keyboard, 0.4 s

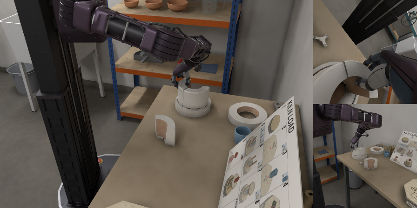R 100 606 1043, 21 97 14, -95 17 27, 23, tips 16 26 105, 21 64 105, 3 62 104, -8 33 56, -17 33 50. Base. Camera 712, -1 56 83, 100 2 0

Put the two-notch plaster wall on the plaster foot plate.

> d1 f6 x15 thumb -1 -15 9 index 1 8 3 middle 0 6 3
